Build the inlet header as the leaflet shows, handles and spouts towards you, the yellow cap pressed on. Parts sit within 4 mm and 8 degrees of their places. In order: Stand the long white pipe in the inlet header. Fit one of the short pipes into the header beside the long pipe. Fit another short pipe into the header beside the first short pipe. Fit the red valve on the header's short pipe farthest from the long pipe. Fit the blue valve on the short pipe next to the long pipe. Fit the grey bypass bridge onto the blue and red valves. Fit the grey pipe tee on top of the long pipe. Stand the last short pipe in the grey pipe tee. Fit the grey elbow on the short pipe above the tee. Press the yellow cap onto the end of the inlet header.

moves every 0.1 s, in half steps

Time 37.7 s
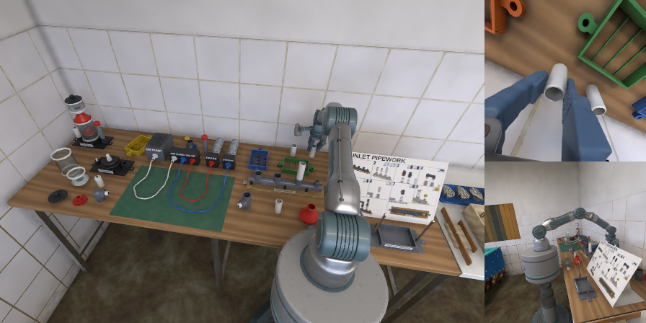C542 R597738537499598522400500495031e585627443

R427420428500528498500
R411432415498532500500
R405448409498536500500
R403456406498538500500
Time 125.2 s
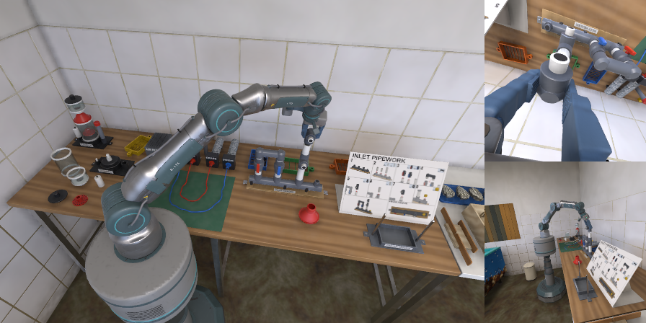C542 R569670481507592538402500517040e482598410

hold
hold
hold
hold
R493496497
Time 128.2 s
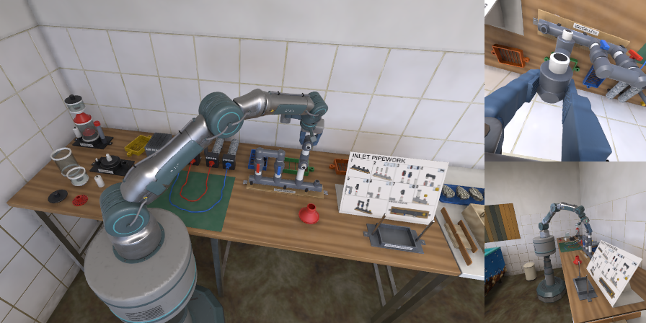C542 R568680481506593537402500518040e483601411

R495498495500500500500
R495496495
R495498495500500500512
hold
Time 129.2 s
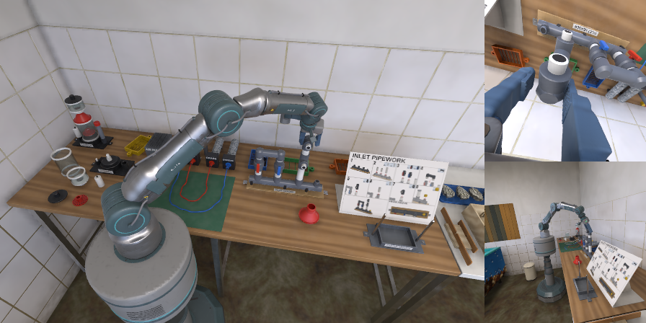C542 R568680481506593537402500518052e482599411

R490474500
R492444499
R493422497500498498500
R486422502496488501500
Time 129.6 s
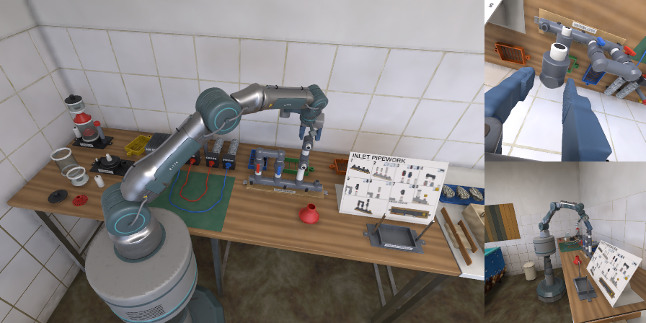C542 R567671481507593537402500518052e480597410

R473442509492474501500
R455470523486456502500
R439490532482440500500
R426504537480428498500
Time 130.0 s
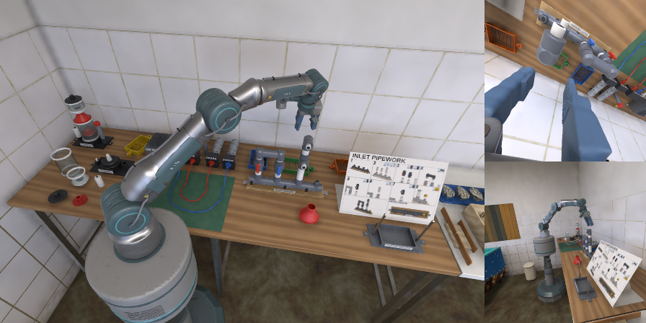C542 R559664486497595530400500490052e480600415

R424510538480426496500
R423514537481426493500
R421518538483426489500
R421520542482426486500
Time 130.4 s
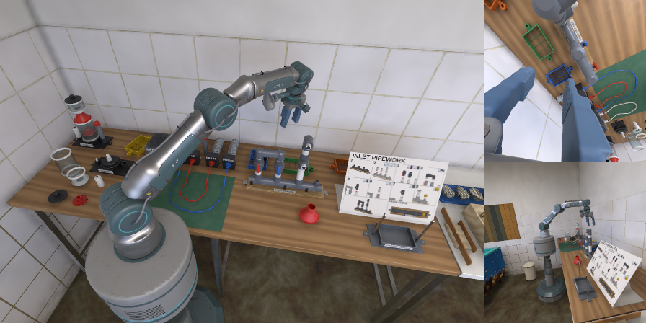C542 R547666493491598515415500448052e476603424

R420522543483428486503
R418526546487428485500
R416530546489426483500
R414530551493426481500
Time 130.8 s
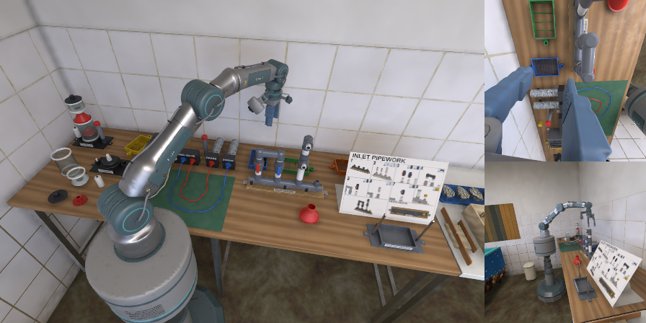C542 R529672504499600501457500410055e466600432

R411532555494426478500
R406534560497428478500
R402538563500428480500
R399540566503430480500
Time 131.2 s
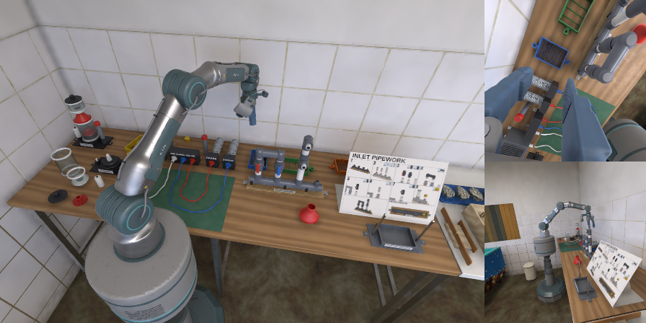C542 R510680516514599501507500400055e452593436

R399542569505430480500
R394544571507434483500
R393546570507438484500
R393546570509444486500
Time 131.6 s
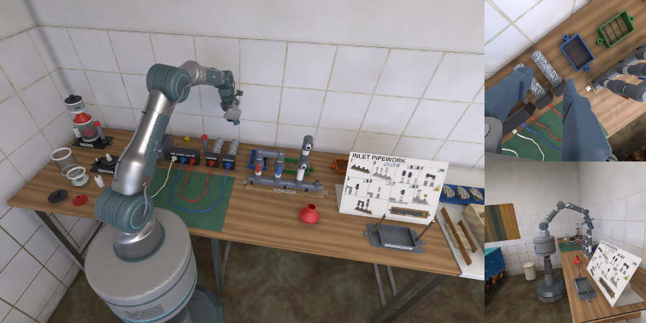C542 R490689531523596513551500414055e440591440

R394546569512448488500
R394548571511452491500
R394548569509456492500
R394550571510460493500
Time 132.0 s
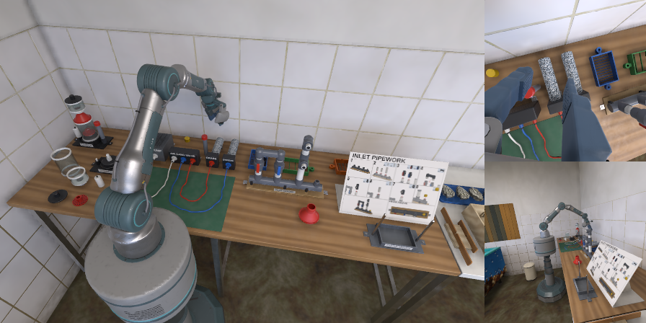C542 R468700545523593527577499436055e431594446

R395550571509464495500
R394552569509470496500
R394552569508474497500
R396554568508478498500
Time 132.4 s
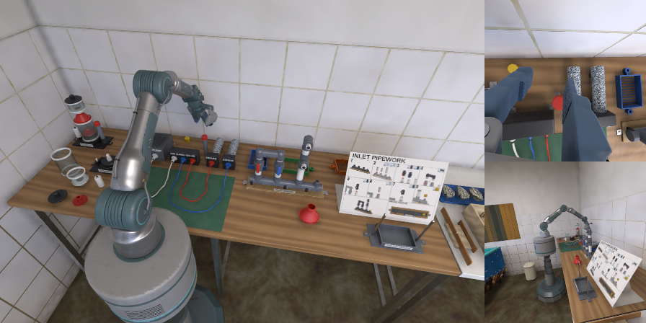C542 R447711560520591537589499455055e423602454

R397554568506480499500
R398558566506486499500
R401560565504490500500
R411560558504494500500
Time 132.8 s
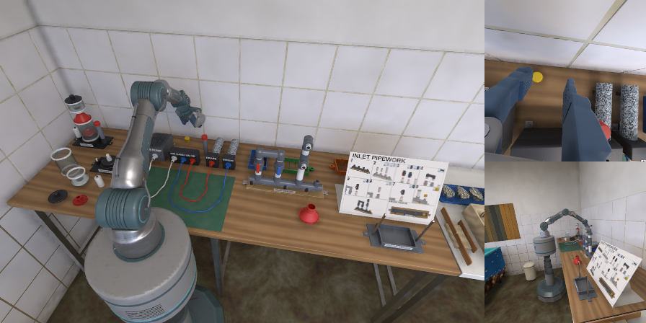C542 R427723573516590541594499465055e414617463

R428560546
R456568526
R484574508
R499566498
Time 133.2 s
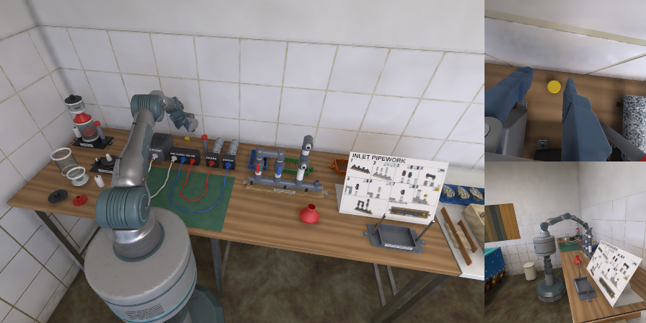C542 R417737580516589542594500466055e408632469

R501550497
R501524497
hold
R499496498
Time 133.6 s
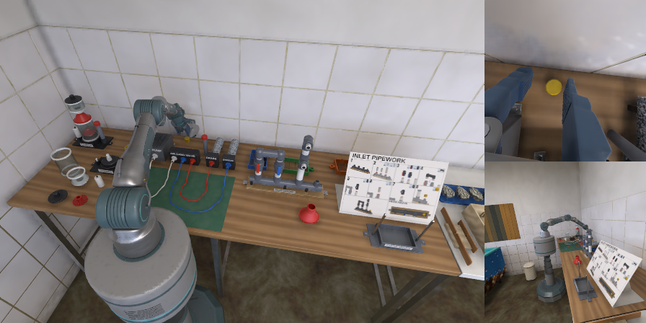C542 R417744580515589543594500466055e409637470

hold
hold
R501512496
R502530493500500500492
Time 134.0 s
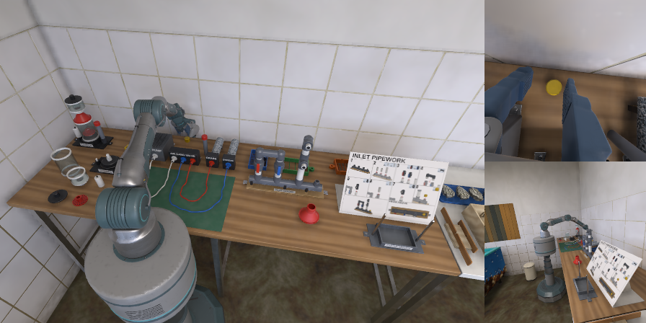C542 R417744580515589543594500466055e409637470

R502546493
R499546496500500500486
R496532499
R493518498
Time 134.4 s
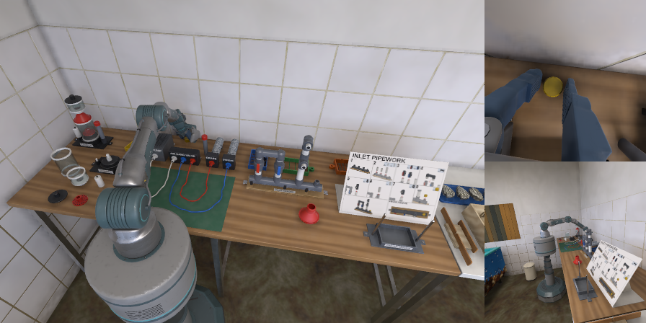C542 R417754580515589542594500466041e409644471

hold
hold
R499496498
R499496498500500500460
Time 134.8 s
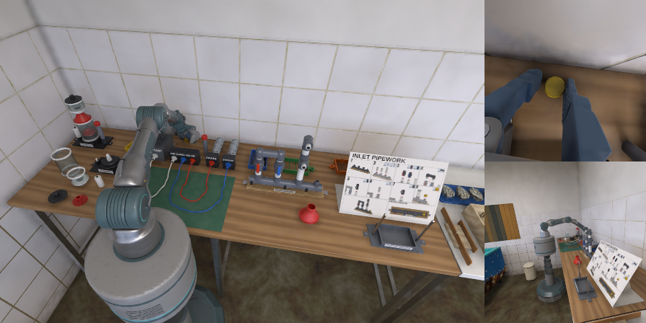C542 R417755580515589542594500466041e408645471

hold
hold
hold
hold
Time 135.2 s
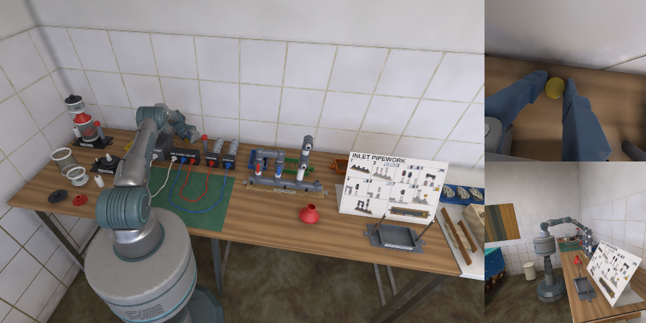C542 R417755580515589542594500466033e408645471

hold
hold
hold
R501496496
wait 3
R500482494
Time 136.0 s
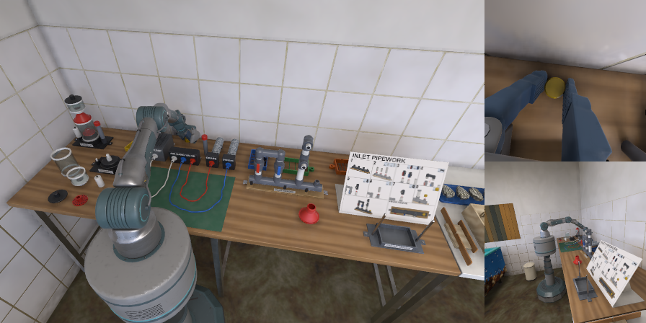C542 R417755580515589542594500466033e408645471

R498466488
R496442470502502499500
R494430449500508500500
R492412426500522500500
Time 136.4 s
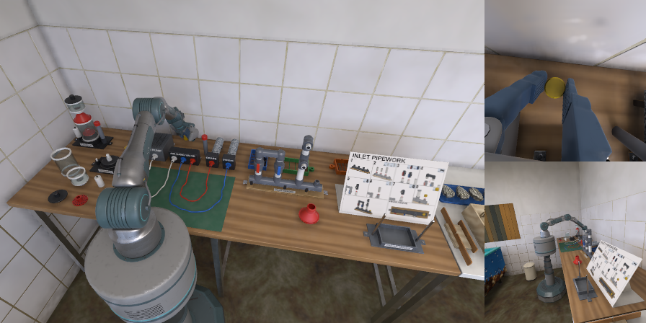C542 R416746575516589543593500464033e408632469

R493402415498536501500
R492398410499552498500
R493404411497564499500
R494412416499574498500
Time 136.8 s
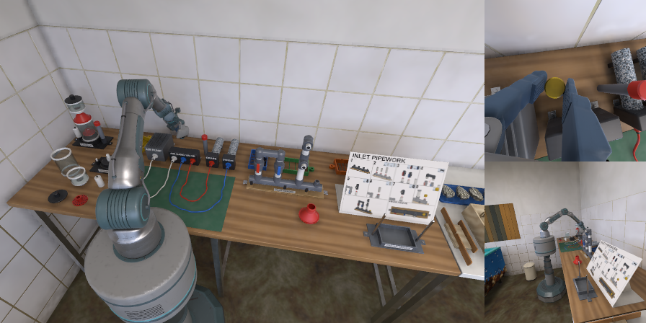C542 R415727558528589536578501437033e403610459

R495420424499578498500
R497428431499578499500
R497436436498578499500
R497442439498578499500
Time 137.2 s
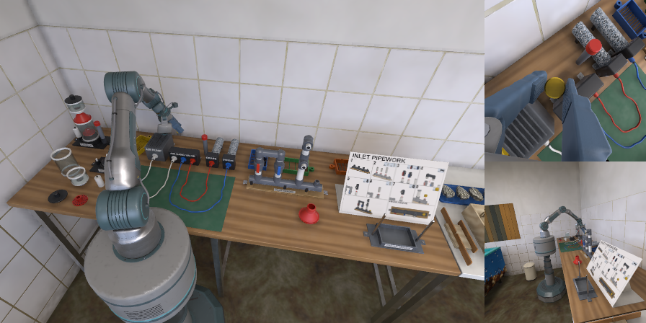C542 R414713545542589517536501407033e398602454

R494444442498578499500
R495446445498578500500
R493450447498578500500
R493454450498578500500
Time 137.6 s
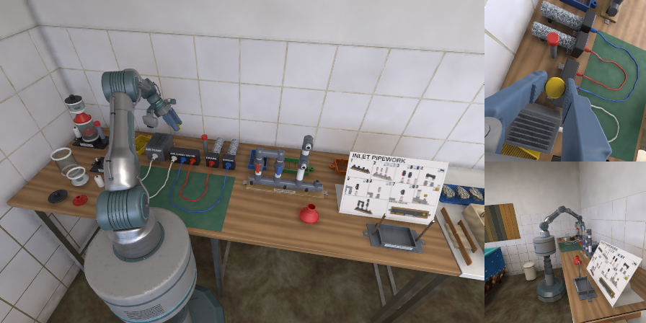C542 R414704536545589496490501400033e397602454

R492456453500578500500
R492458454500578500500
R493458455498578501500
R491460459498578501500
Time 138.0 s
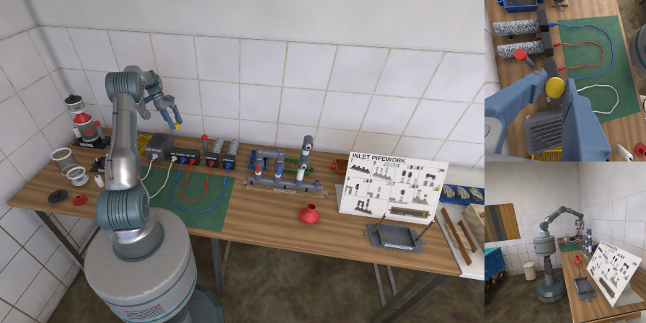C542 R412694526535589471436501424033e400603455

R491462461500578500500
R490464461499578499500
R490462462498576499500
R490464463499576502500
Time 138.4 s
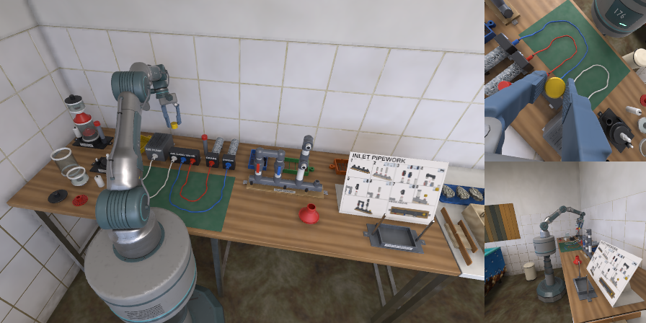C542 R410687519516589457405501467033e405602455

R489464466499576502500
R489466467500576500500
R490468469500576500500
R490468471500576500500
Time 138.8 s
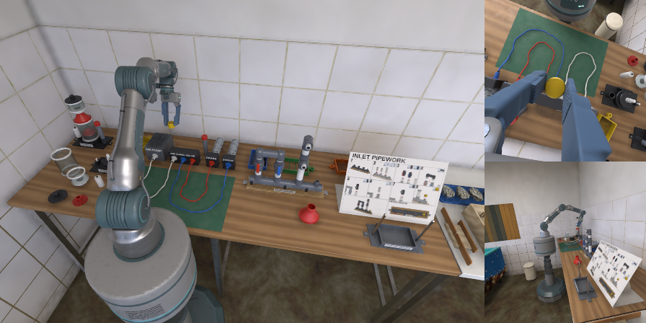C542 R408681513491589455402500519033e412595450

R491468473500576500500
R489470474500574500500
R489472477500568500500
R492478481500552500500
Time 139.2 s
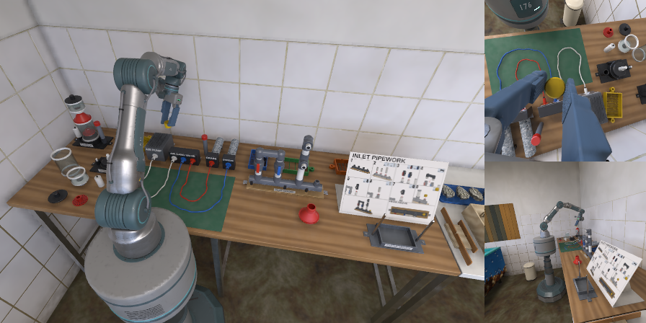C542 R406675508470589465424500565033e417585441

R495484488500534500500
R497492494500516500500
R497496497
hold
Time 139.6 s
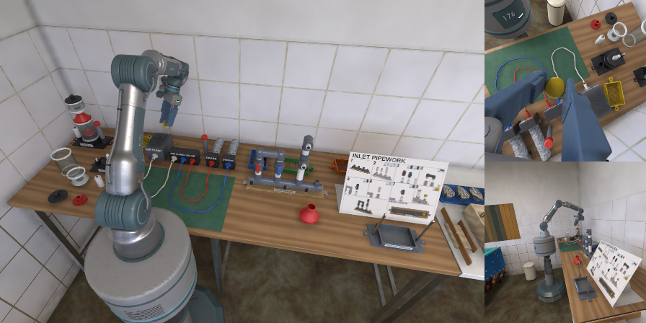C542 R406674507465589470435500576033e418582437

hold
hold
B496498500
B485492500
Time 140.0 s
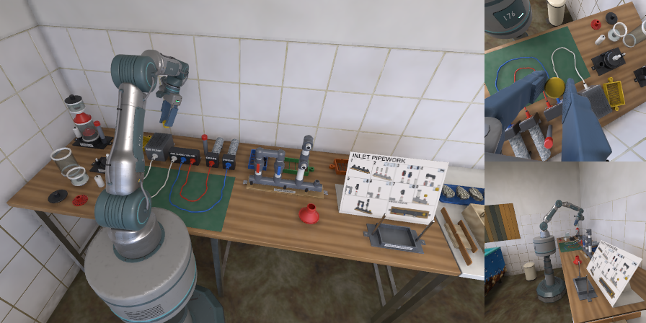C542 R406674506465589470435500576033e418582437

B470485500
B460480500
B459480500
B467484500
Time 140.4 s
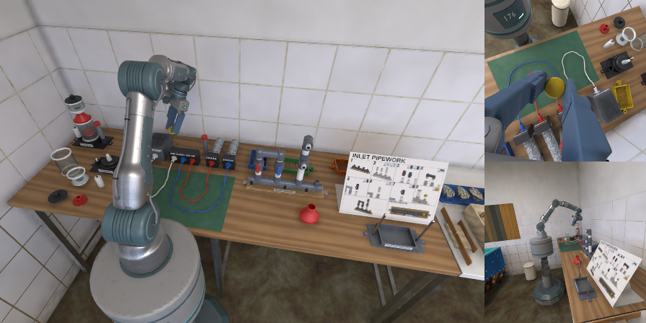C542 R418673492465589470435500576033e428582424

B481491500
B493494500
B497492500
B494485500
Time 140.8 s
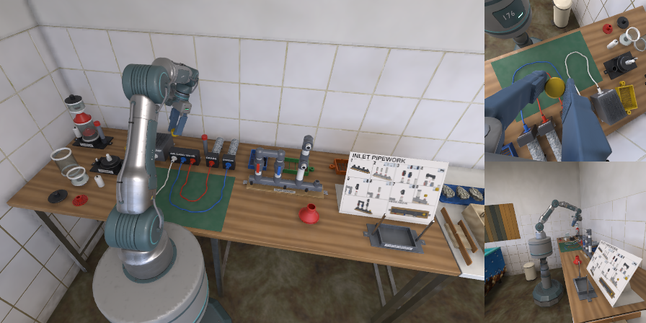C542 R420674491465589469435501576033e432583421

B489477500
B484469500
B481461500
B478455500
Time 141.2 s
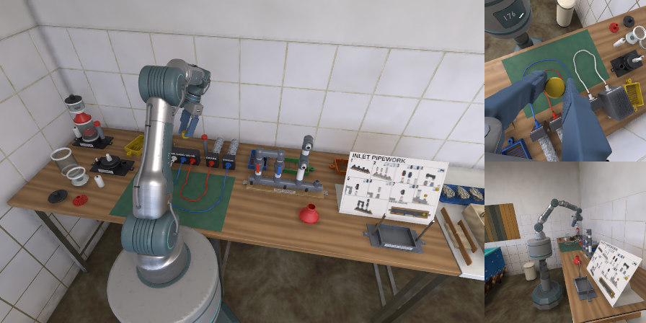C542 R432673487465589470435500576033e445582417

B475450500
B472445501
B471440501
B469436500
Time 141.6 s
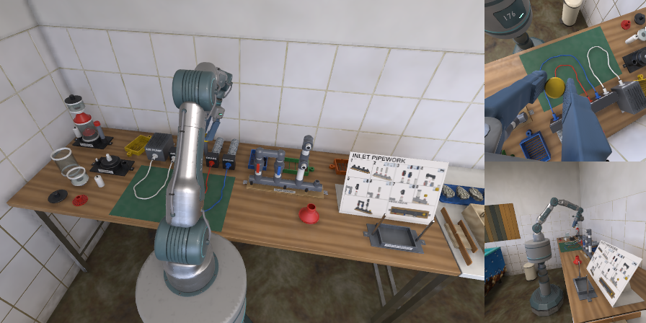C542 R458674480465589470435500576033e467582411

B467434500
B466432500
B466430501
B465430500
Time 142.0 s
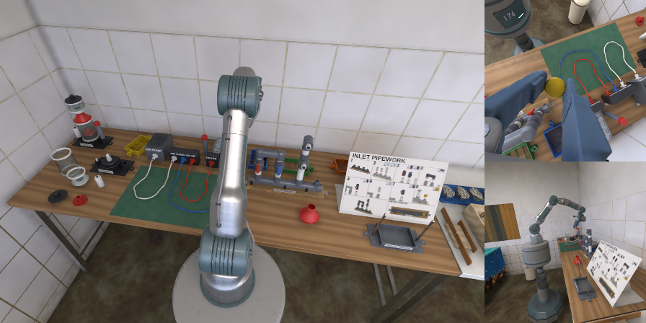C542 R488674472465589470435500576033e496582403

B465430500
B466432500
B468434501
B469437501
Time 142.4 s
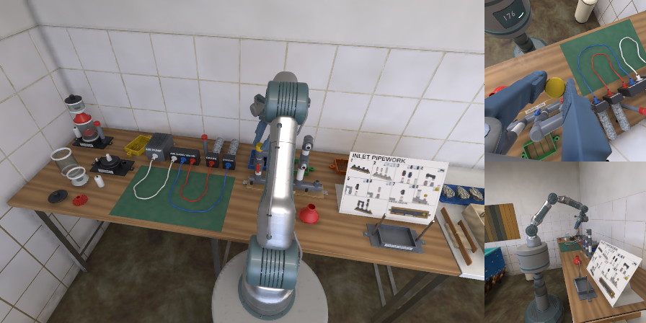C542 R517674465465589470435500576033e526582396

B471440500
B473445500
B475451500
B478457501
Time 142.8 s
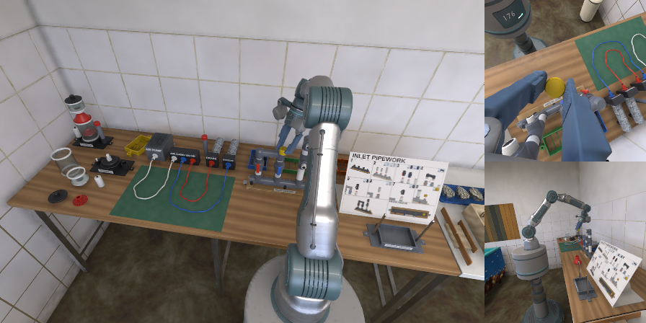C542 R540674459465589470435500576033e550582389

R495498496501500498500 B481463500
B485469500
B489476500
B493484500
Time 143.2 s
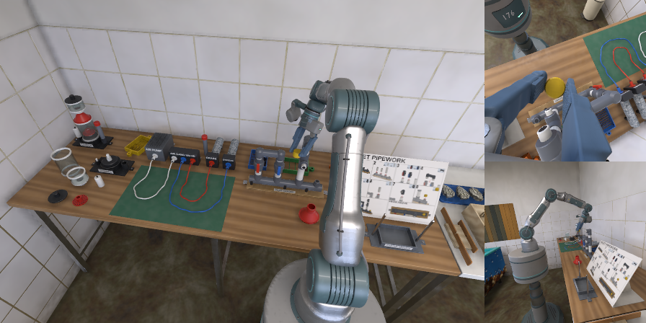C542 R553674455465589470435500576033e564582386

B496492500
hold
hold
hold
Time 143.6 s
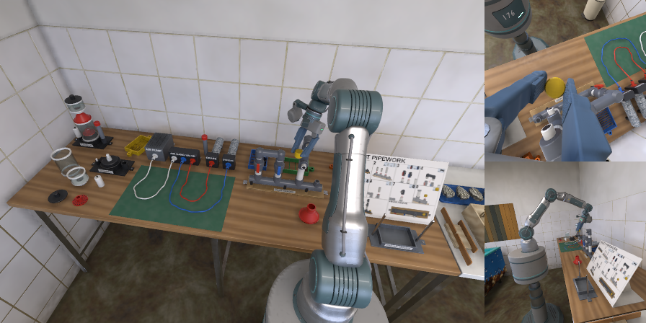C542 R553674455465589470435500576033e566582385

hold
hold
hold
hold
R512492486
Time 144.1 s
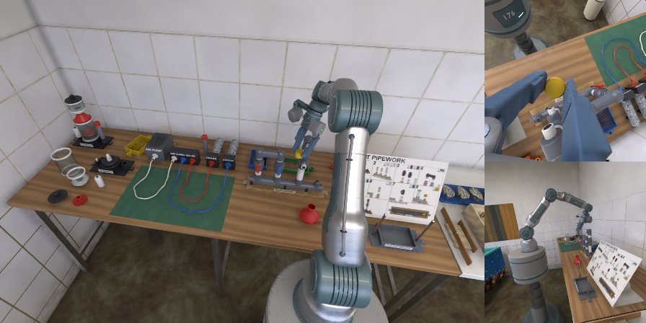C542 R554674455465589470435500576033e566582385

R531486477
R565482459
R593486451
R616498458
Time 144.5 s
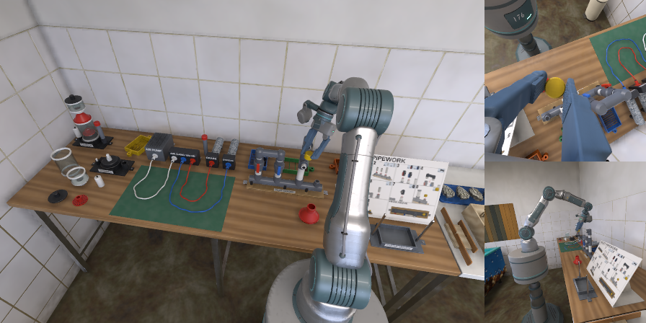C542 R565671449465589471435500576033e571578380

R622512479
R606536518498500499500
R583560554
R553582580500500497500
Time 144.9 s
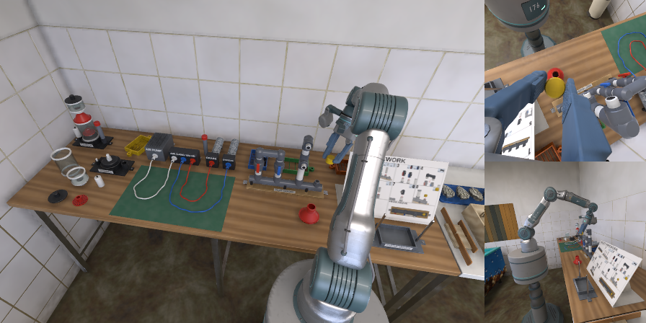C542 R587678451465589470435500576033e581586386

R530594587
R512602584
R503608576
R496618565
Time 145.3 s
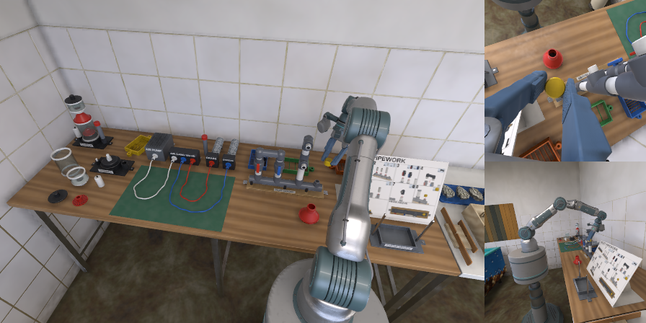C542 R591698467465589469435501576033e586607401

R495624554
R494626537
R495620524
R494594513503502500500
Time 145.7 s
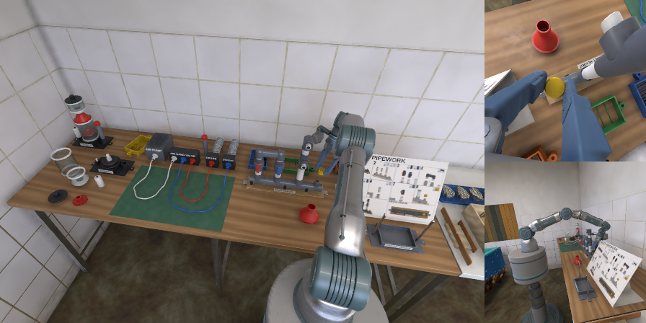C542 R591722476465589470435501576033e587627411

R495562503
R496528499
hold
hold
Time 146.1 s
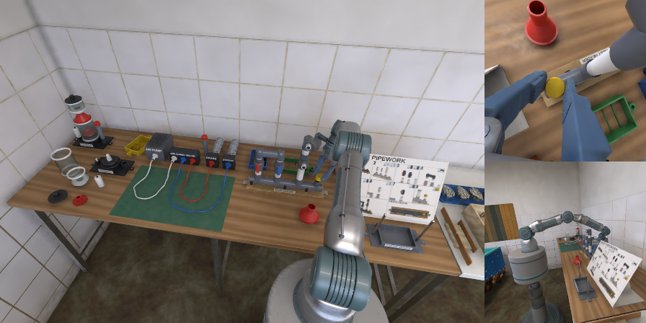C542 R591731477465589471436500577033e588633412

hold
R497508497
R497516495503500500500
R495520493
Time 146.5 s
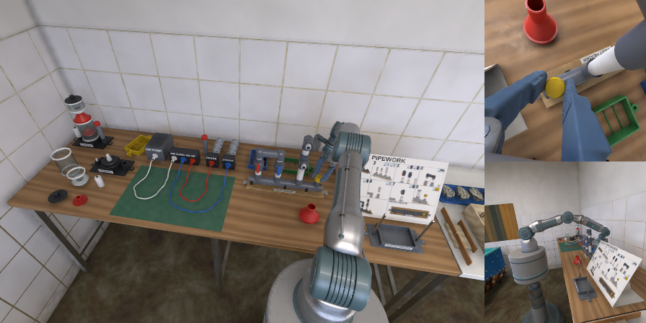C542 R590734476465589471436499577033e588633413

R497514495
R497518497
R497524497502500501500
R495526496
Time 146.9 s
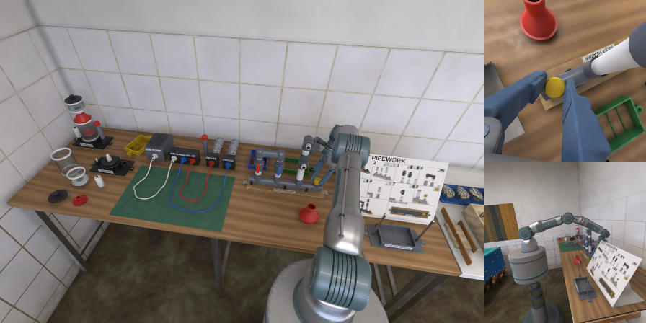C542 R590738476465589472436498577033e588635413

R497526495
R497520495503500500500
R495522496
R495524496
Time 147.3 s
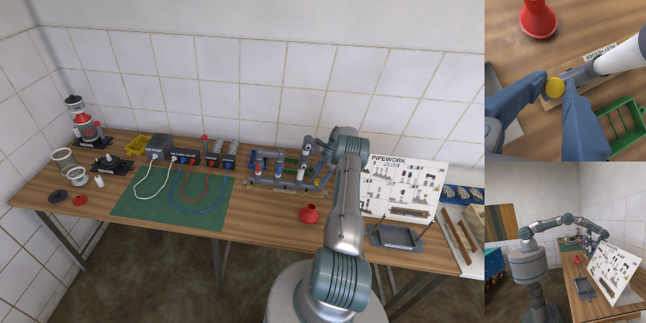C542 R590739476465590472436498577033e588637413

hold
R494524495503500503500
hold
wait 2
R497510497500500500500
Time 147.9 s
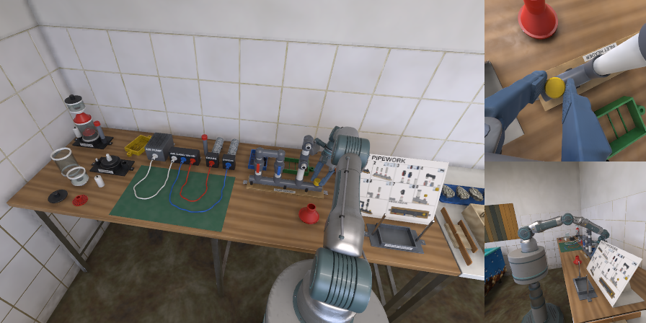C542 R590739476465590473436498577033e588637413

R498498499498500499500
R498494499
hold
hold
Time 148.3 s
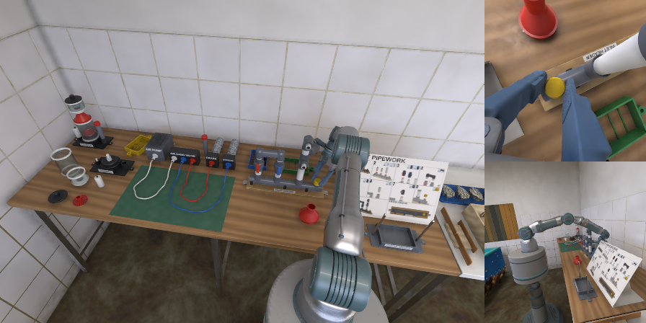C542 R590739476465589472436498577033e588636413

R498496499
R498498499498500499512
hold
hold
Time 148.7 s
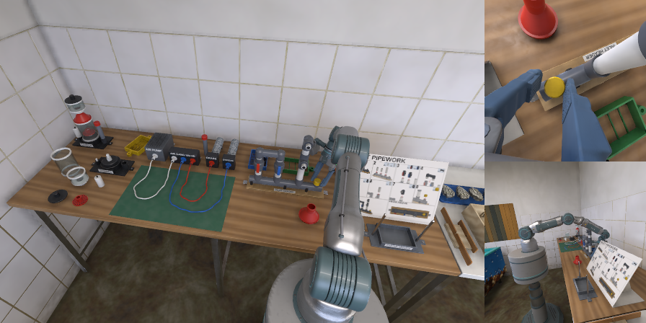C542 R590739477465589472436499577045e588637413

hold
R498494496
R496486499
R494478500502500501500
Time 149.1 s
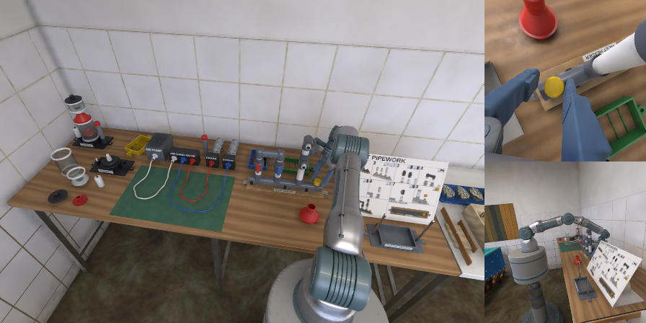C542 R590738477465589472436499577045e588637413

R494468500
R498460496
R502446491
R509432487
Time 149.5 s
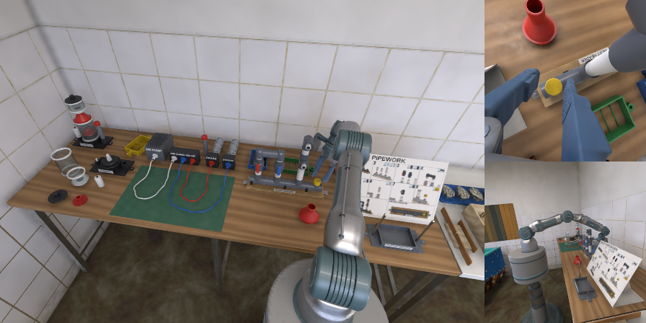C542 R590730476465589472436498577045e587631412

R520412473
R535398459
R545390447
R549394442500500500524
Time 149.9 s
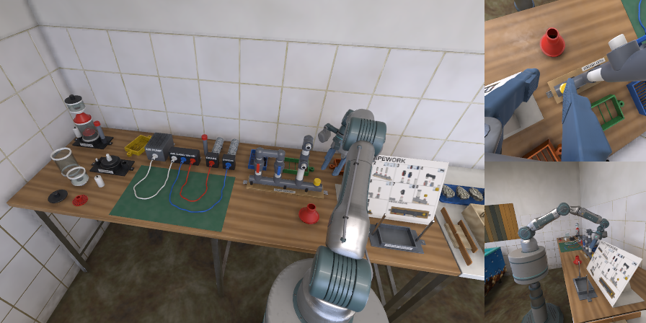C542 R597710469465590473436498577045e590615405

R548402443
R546412445498498499540
R536436454498498499529
R524462468
